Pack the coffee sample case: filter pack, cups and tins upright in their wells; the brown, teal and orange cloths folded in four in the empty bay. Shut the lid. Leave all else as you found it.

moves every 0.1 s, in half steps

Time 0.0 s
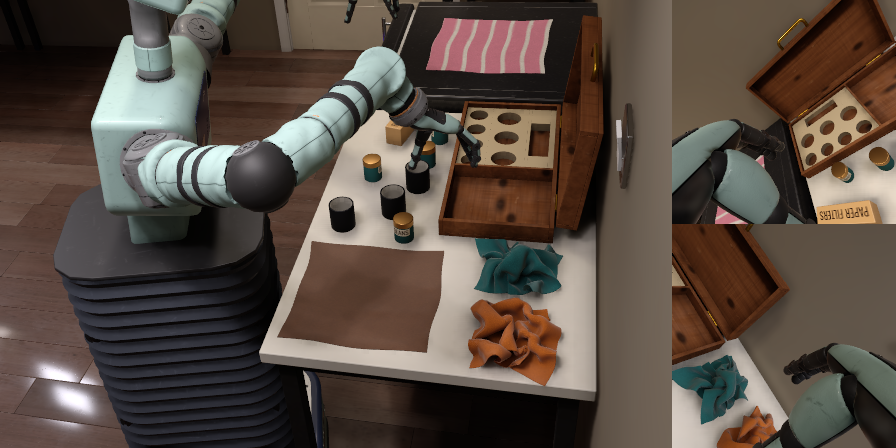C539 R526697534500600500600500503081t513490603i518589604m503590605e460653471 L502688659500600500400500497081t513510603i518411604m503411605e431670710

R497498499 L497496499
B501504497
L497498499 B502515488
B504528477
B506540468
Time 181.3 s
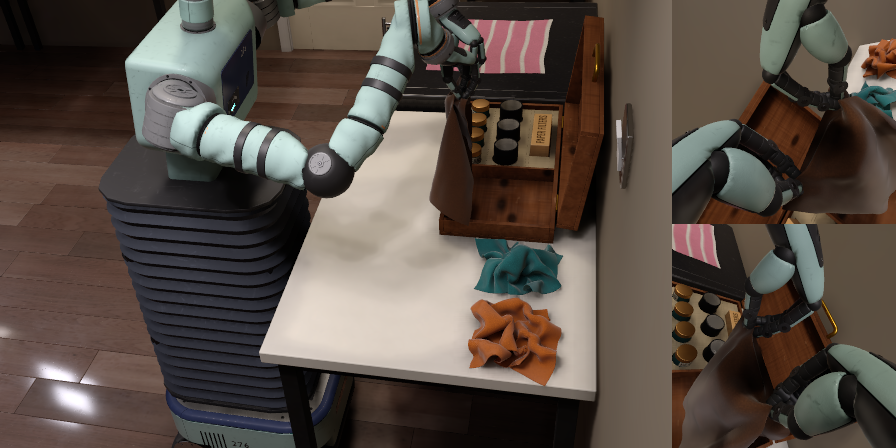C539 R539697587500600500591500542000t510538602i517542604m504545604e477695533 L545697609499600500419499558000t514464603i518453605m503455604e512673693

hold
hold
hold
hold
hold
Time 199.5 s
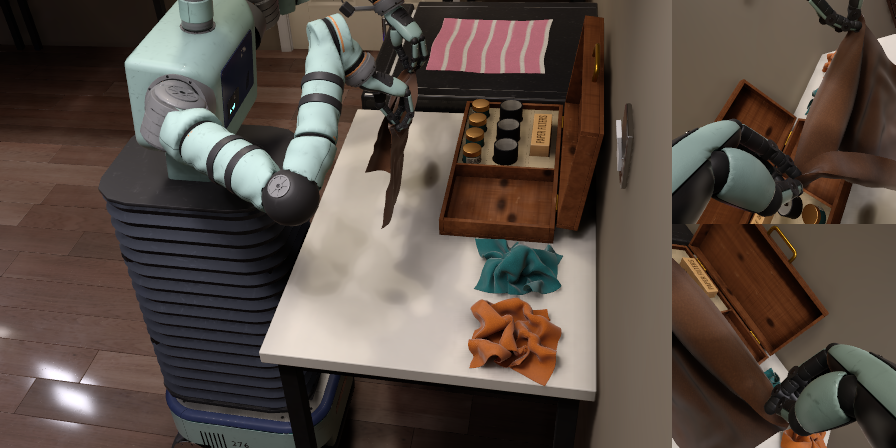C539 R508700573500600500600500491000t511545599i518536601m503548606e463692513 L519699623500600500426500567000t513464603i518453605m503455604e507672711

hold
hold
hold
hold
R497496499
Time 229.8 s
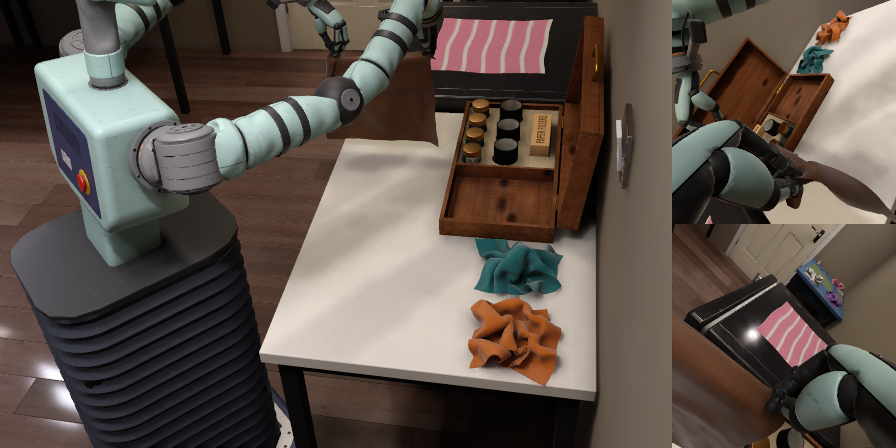C539 R530709653499600500529501596000t512547599i518536601m503547606e482688577 L480709665500600500417500556000t511462603i518454606m504457605e391674695

R494526479 L495526482
R493538468 L494536471
R493538465 L492536466
R491536464 L489536465
R491534464 L490534467
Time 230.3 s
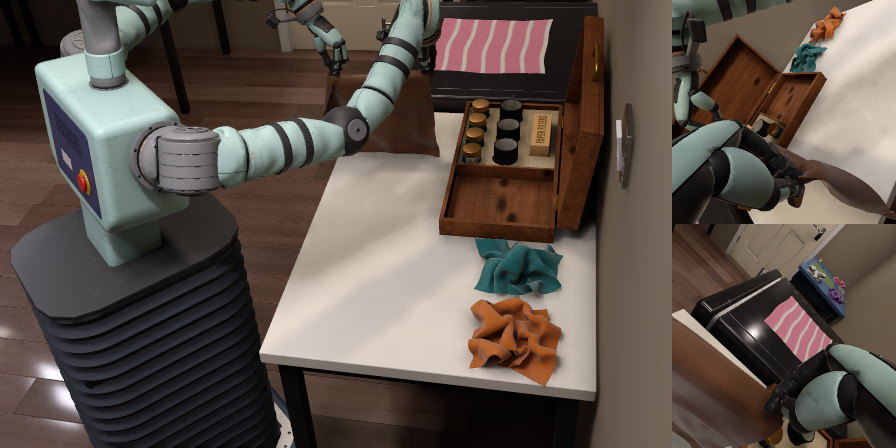C539 R529718647500600500529500596000t512547599i518536601m503547606e484703570 L478718659500600500417500556000t511462603i518454606m504457605e391678696

R491534464 L490534467
R491534464 L490534467
R490534463 L489532465
R489532461 L490530463
R491530460 L489528461
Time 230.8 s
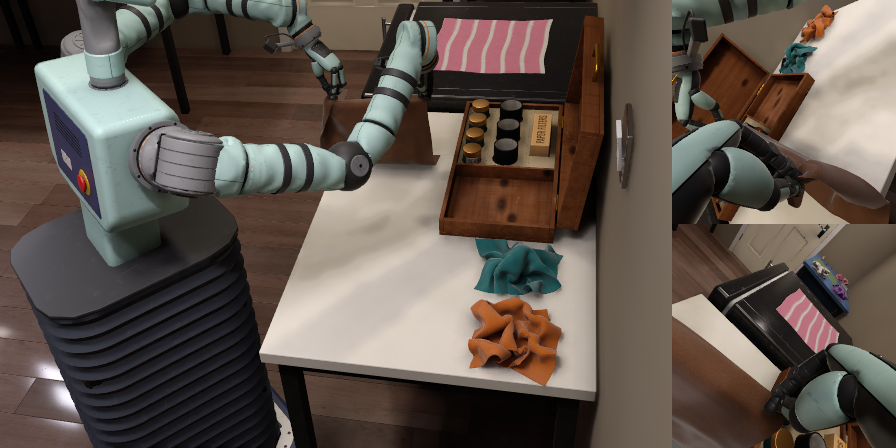C539 R526728637500600500529500596000t512547599i518536601m503547606e484716561 L476728650500600500417500556000t511462603i518454606m504457605e392683695

R491528460 L488528459
R488528459 L489528461
R490528458 L489528461
R490528458 L487528462
R488528459 L487526462
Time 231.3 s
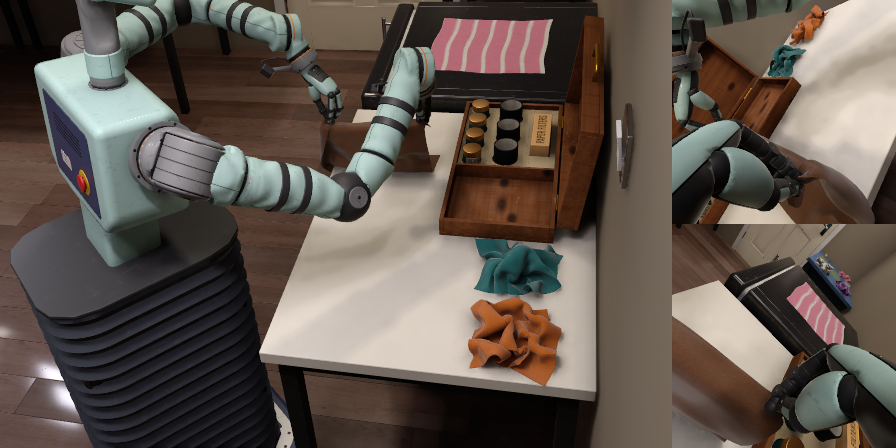C539 R524736627500600500529500596000t512547599i518536601m503547606e483726551 L474736639500600500417500556000t511462603i518454606m504457605e394686694

R489528461 L489526461
R491528460e485532472 L488528459
R490528458 L489528461
R489528465502500499500 L489526465502500499500
R494516485512500496500 L493516486513500498500
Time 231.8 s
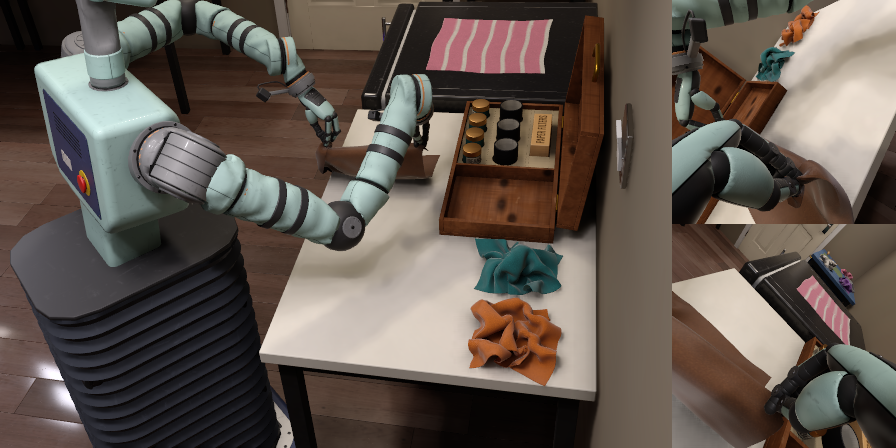C539 R521744617501600501529499596000t512547599i518536601m503547606e479735542 L471744629501600501417500556000t511462603i518454606m504457605e398691691

R500504504521500496500 L499506507521500496500
R502498513516500496500 L501496515518500495500
R500496513510500497500 L501494515512500496500
R500494509505500497500 L498494510506500499500
L497496504
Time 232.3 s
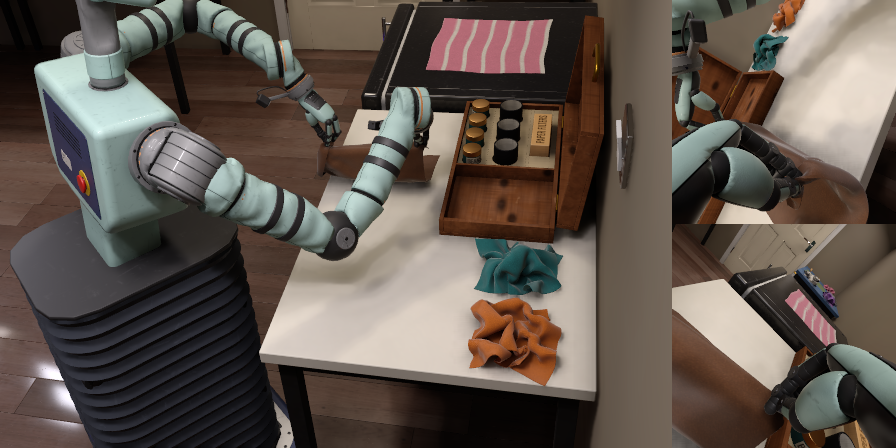C539 R522745620503599513529487595000t512547599i518536601m503547606e476738541 L472745632504599513417495555000t511462603i518454606m504457604e399689690

hold
hold
hold
R499498503504500500500 L497500504502500499500
R500502509506500499500 L500502509506500499500
R503506514508500498500 L501506515508500498500
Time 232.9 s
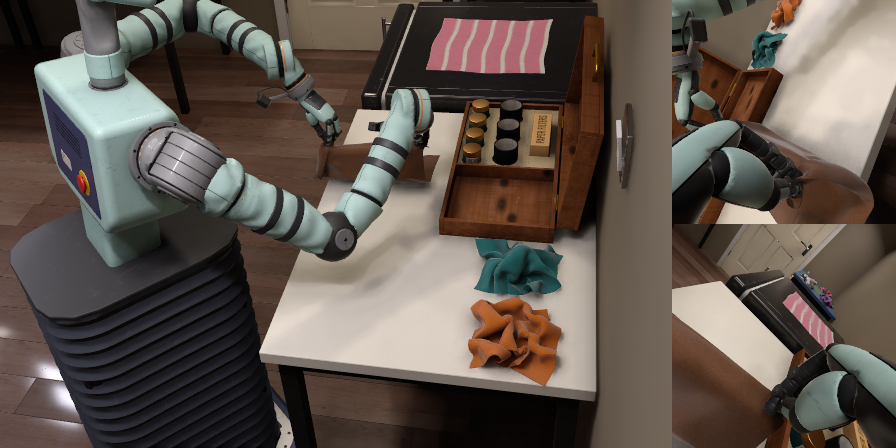C539 R522745621504599516529484594000t512547599i518536601m503547606e475739541 L472745633504599516417494555000t511462603i518454606m504457604e399689690

R503508519512500496500 L501510520510500497500
R503510523512500496500 L502512521513500498500
R505512522513500495500 L503512523514500497500
R505512522514500497500 L503512523515500494500
R504514521514500497500 L502512521513500495500
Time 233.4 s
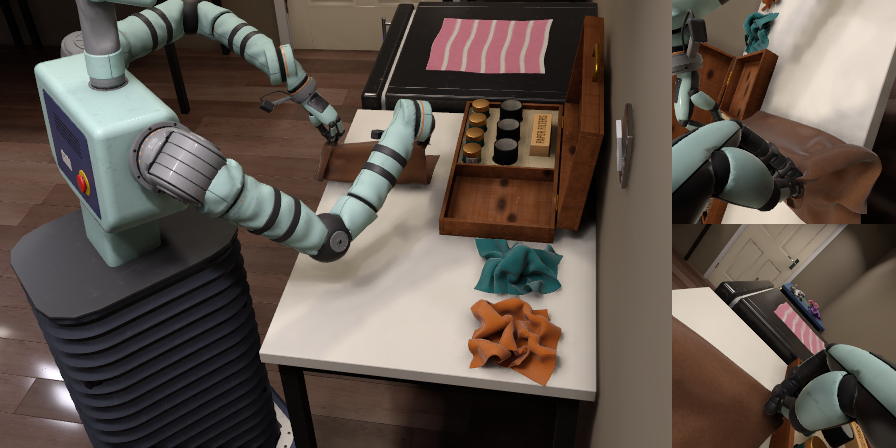C539 R524749628506596527528472592000t512547599i518536601m503547606e472741544 L474749640507596527417491554000t511462603i518454606m504457605e399690691

R504514521513500495500 L502514521513500498500
R504514521512500496500 L502518521513500498500
R503516519510500497500 L503518519510500497500
R503518519508500498500 L502518517508500498500
R502520517507500496500 L500520518508500498500e501506497
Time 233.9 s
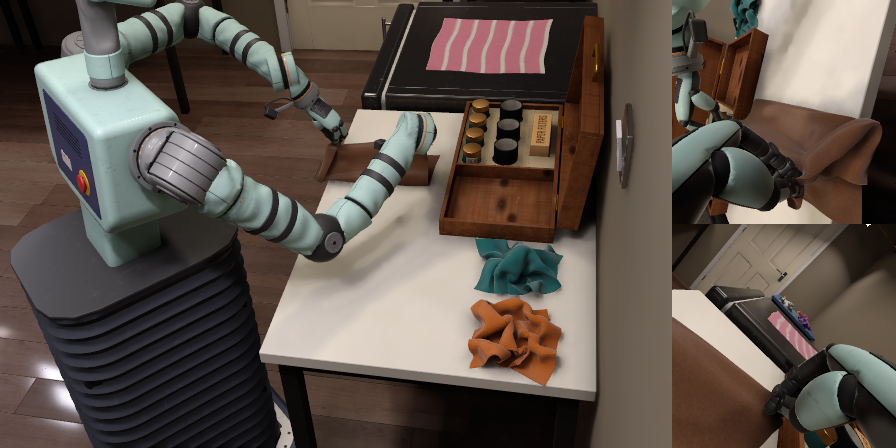C539 R526755634508593536527463589000t512547599i518536601m503547606e469743546 L475754646509593536416487553000t511462603i518454606m504456605e399693690

R503520514507500496500 L501522515508500498500
R501522511506502499500 L501524511506500499500
R502524508504502500500 L500526509506500499500
R500524504504500498500 L498526505i497523488
R498524501 L496524502
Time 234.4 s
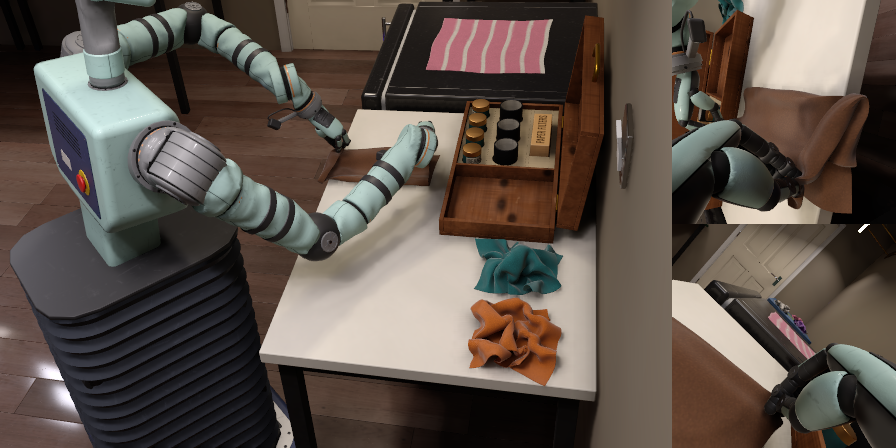C539 R527762637510591541527458587000t512547599i518536601m503547606e467744548 L476762649510591541416485552000t511462603i518454606m504456605e399697689

R499518498 L497518499
R499508498 L497512499
R499502498
hold
hold
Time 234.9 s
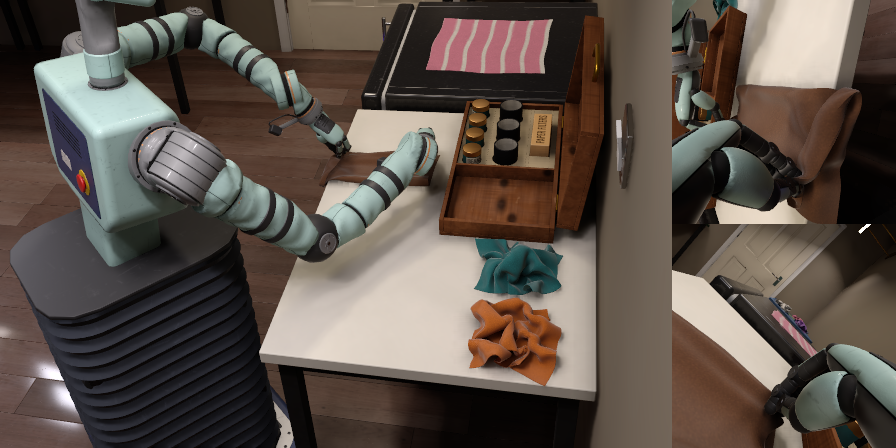C539 R527765637510591541526458587000t512547599i518536601m503547606e466744548 L476765650510591541416485552000t511462603i519454606m504456605e399699689

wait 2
R500496500 L496498502
Ri498492496 L497500504
R500496500t502505497i499497499m501492496 L497500504t504482491i498516492m500506496
R502496499t501493503i500504502m500497498 L495498503t502495498i498508497m500502499
Rt500479506i500516504m500507499 Lt502510501i500496499m500492500
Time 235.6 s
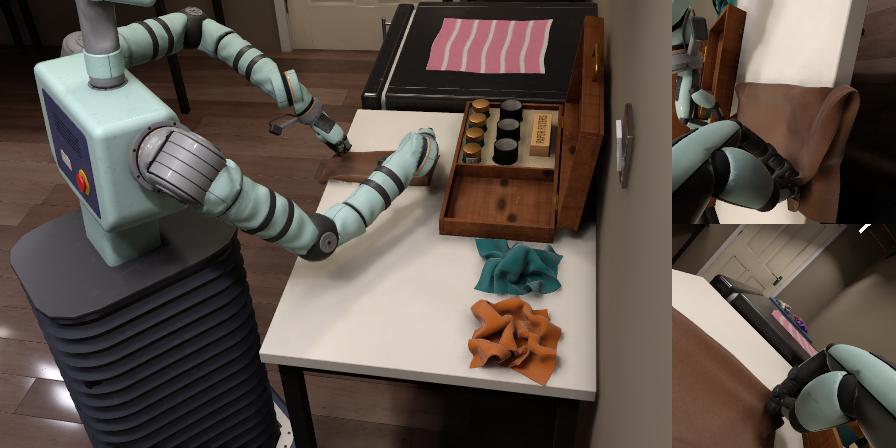C539 R527766637510591541527458587000t512547599i518536601m503547606e466744548 L476765651510591541416485552000t510462603i515453606m503456605e398699689

Rt501471506i501521504m500512499 Lt503518502i503489499m500487500
Rt502468506m501514499 Lt502521500i502486498m500485499
Rt504474503i500515502 Lt501513500i501490499m500490500
Rt501493501i499506501m500503500 L499496498t500504500i500496500m500496500
Rt499501500m500499500 Li500500501m500500501
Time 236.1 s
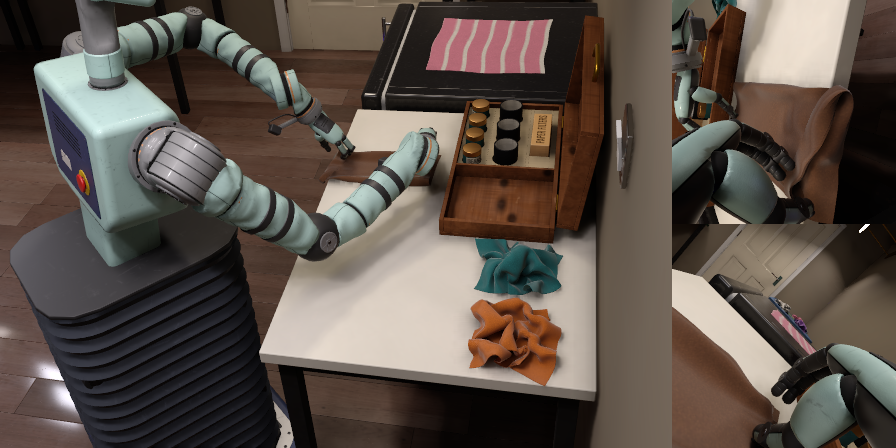C539 R527765637510591541527458587031t514516604i518558605m504561605e466744548 L476765651510591541416485552029t513482604i518440605m504440605e398699690

Rt499504500
R497494499
R497486499 L497486499
R497474499498500501500t500498500i500502499m500502500 L497474499497500499500t500502500i500498500m500498500
R496458497488500504500t500498500e513486512 L495458496487500502500
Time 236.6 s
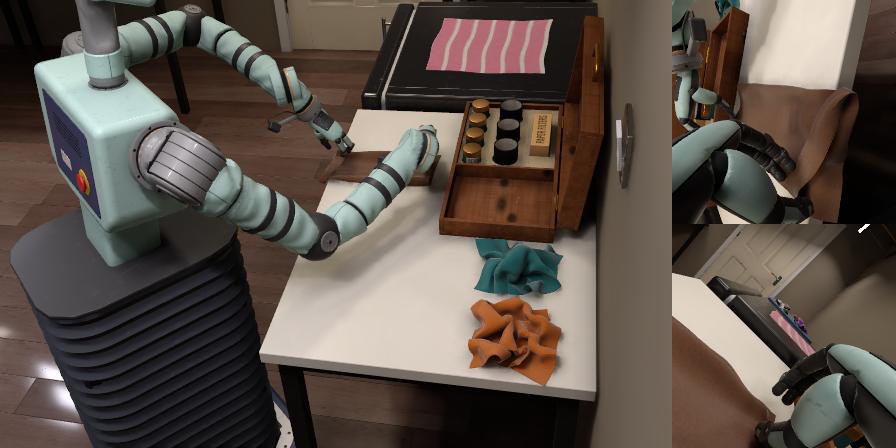C539 R527763637510591541527458587028t513519604i518559605m504559605e467743548 L476763651510591540416486553028t513481605i518440606m504441606e398697690

R494444496478500505500t500497500i500503500m500503500 L493444495479500506500
R488436495473500505500t500497500i500503500m500503500 L490438494474500507500t500503500i500498500m500497500
R486440494476500506500 L490440494476500506500
R488462495486500503500i500501500 L493462495484500504500
hold
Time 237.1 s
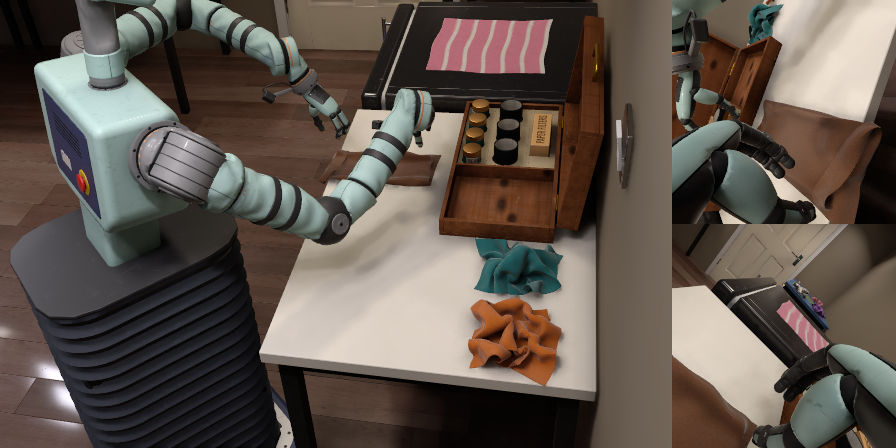C539 R525750636506597522528477593035t513516604i518563605m504563605e473737552 L474750649505597522417492555035t513484605i518437606m503437606e394689694

R499496498498500501500
hold
R499496498
R497496499t500501500
R490500498498502501500t500505500i500498500m500499500 L502498499497498499500
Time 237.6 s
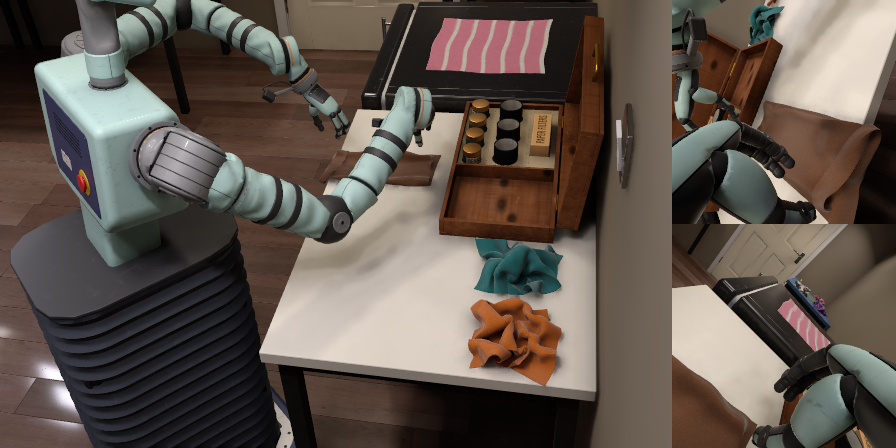C539 R525750636506598521528478593035t512516604i518563605m504563605e473737552 L474750649505598522417492555035t513484605i518437606m503437606e394689694

R482504500495504503500t500502500m500498500 L507502501494498501500
R473510500490506503500t500504500i500498500m500499500 L513506504490496503500
R464514500487506505500t501510498i500493499m500496500 L519510506486494503500
R461516502484508504500t500503500i500496500 L519510506483494502500
R461516502482510505500t500503500i500496500m500496500 L518510504483494502500
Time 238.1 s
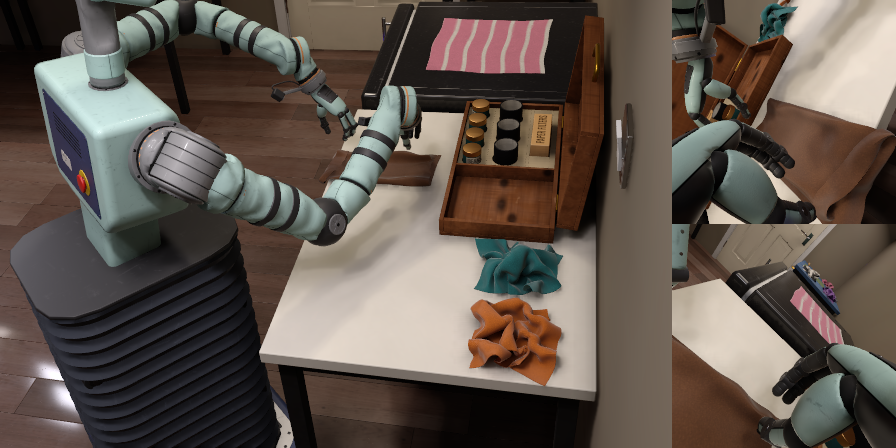C539 R517754636504599511535488593022t513524604i518557605m504560605e470739553 L478752650502599511415496552035t513485605i518437606m503437606e395692693

R465518502483510506500i500497501m500496501e497500511 L515512503483492502500
R471518501485508506500t500502500m500496500e500498509 L513512503486492503500
R481516498490504503500t500501500i500499500m500499500e499498503 L510510502492496502500
R486516498t500508498i500494498m500497499e500500496 L506508499
R490518498t500499500i500498500m500499500e499504494 L504510498499500498500
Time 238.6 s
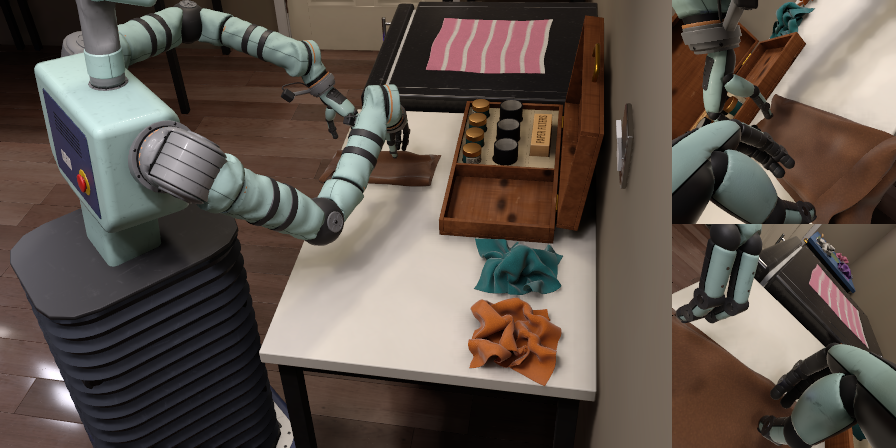C539 R511759636500600500540500592018t513525604i518554605m504556605e469740554 L482756650499600500412499548035t513485605i518437606m503437606e397696691

R492518497t500504499i500495499m500498499 L502512499
R495518498t500498501i500501500m500499500 L500510500
R497518499t500501500i500499500 L499508498
R499514498t500506499i500496499m500498500 L499506498
R499506498t500499500i500502500m500501500 L499504498
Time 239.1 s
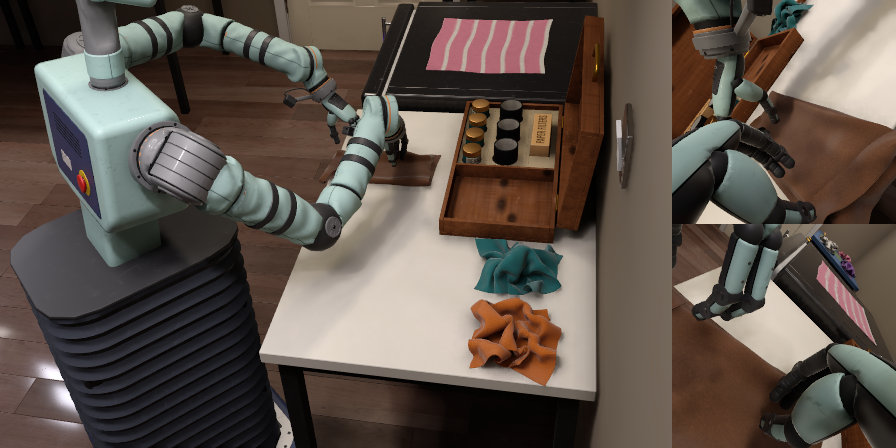C539 R510765636500600500540500592013t513527604i518551605m504554605e468742553 L482759650500600500412500548035t513485605i518437606m503437606e397699691

R499502498t500505499i500498499m500498500
Rt500497501i500503501m500499500
Rt500501500i500499500m500499500
Rt500505499i500497500m500499500
Rt500497501i500502501m500500501
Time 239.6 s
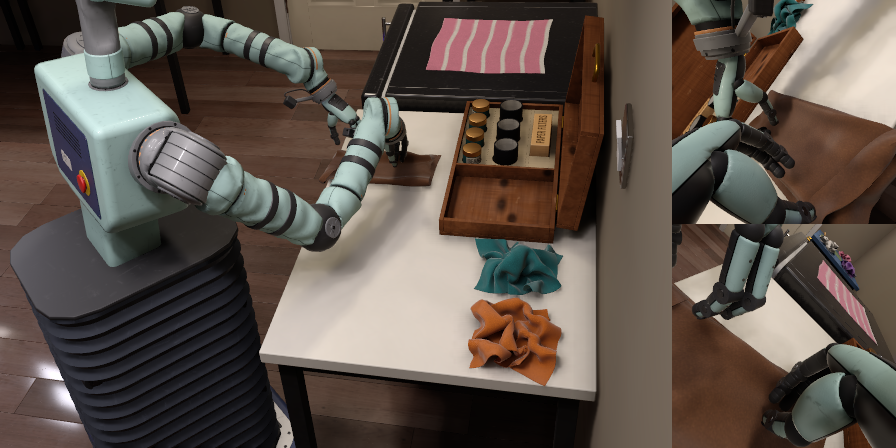C539 R510766636500600500540500592006t513531603i518549604m504552605e468742552 L482760650500600500412500548035t513485605i518437606m503437606e397699690

hold
R497498499
Ri500501500
hold
R499498498
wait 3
R497498499
hold
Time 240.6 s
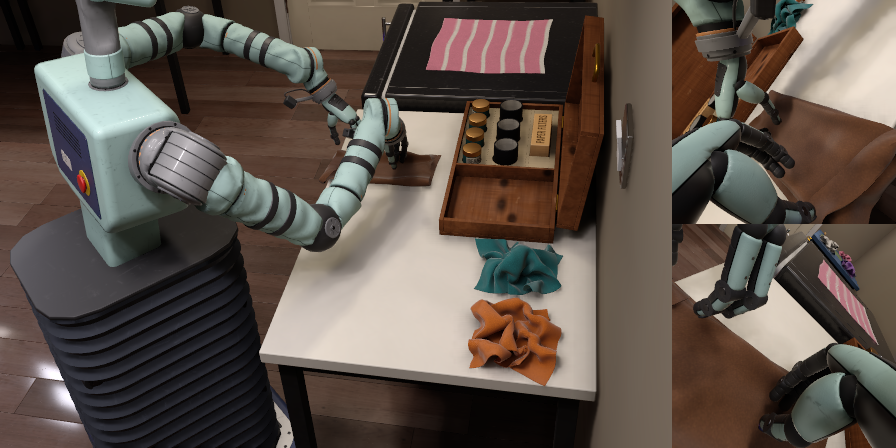C539 R510766636500600500540500592013t513526605i518552605m504552606e468742552 L482760650500600500412500548035t513485605i518437606m503437606e397699690

hold
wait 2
R499498498 L497500499
L497506499
L496510497
L497514499
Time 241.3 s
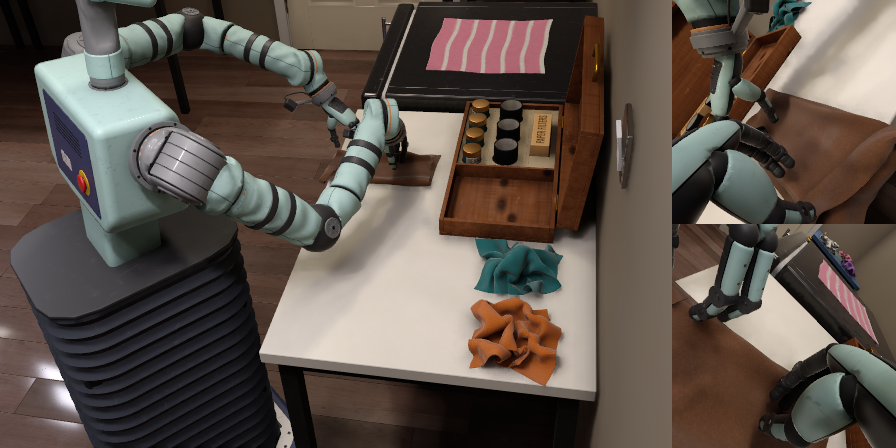C539 R510766636500600500540500592013t513526605i518552605m504552606e468742552 L482762650500600500412500548035t513485605i518437606m503437606e397700690

R497498499 L497518499
R497500499 L495518498
L491514500
L489508501
L483502502
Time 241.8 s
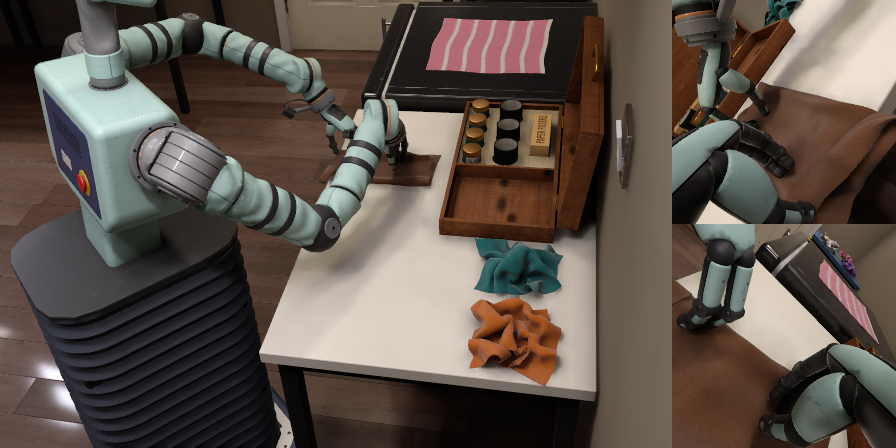C539 R510767636500600500540500592013t513526605i518552605m504552606e467742552 L481767651500600500412500548035t513485605i518437606m503437606e396703690

L479498504
L480498506
R499498498 L480498506
L480498506
L481496503
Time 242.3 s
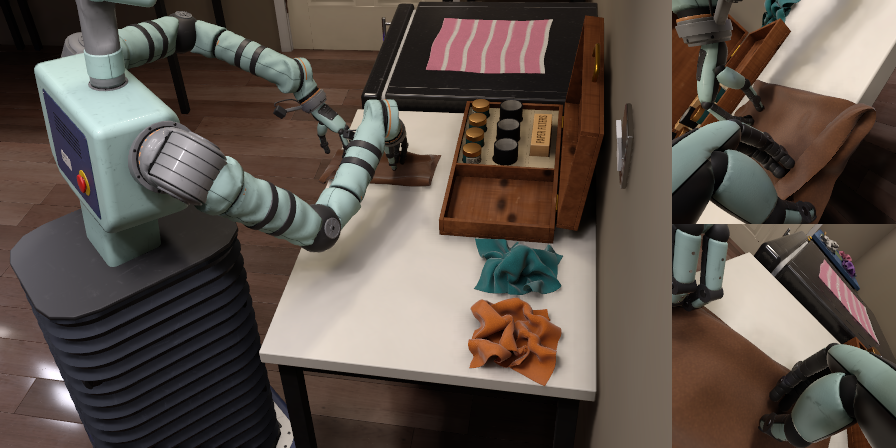C539 R510767636500600500540500592013t513526605i518552605m504552606e467742552 L475767653500600500412500548035t513485605i518437606m503437606e392702693

L481496503
L479498504
L480498506
R498498496 L479498506
L479500506
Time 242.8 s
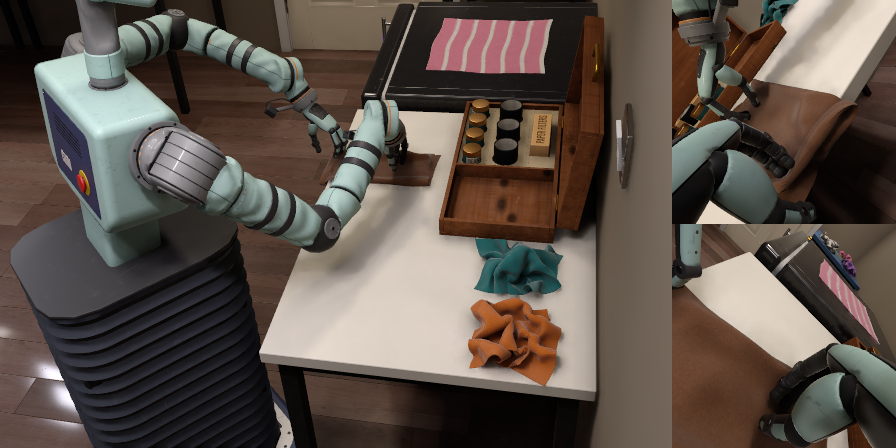C539 R510767636500600500540500592013t513526605i518552605m504552606e467742552 L471767655500600500412500548035t513485605i518437606m503437606e387702695

L480500506
L481500507
L479500506e488492506
R497498499 L477494507
L475488508
